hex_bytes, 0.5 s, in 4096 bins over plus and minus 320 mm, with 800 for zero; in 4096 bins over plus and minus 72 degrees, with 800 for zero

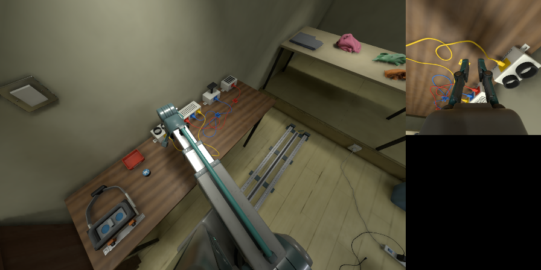R -147 660 379, 0 100 3, -97 -1 23, 19. Base. Camera 768, 0 85 53, 100 0 0

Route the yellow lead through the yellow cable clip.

83572285180680ACF3CD7800800800
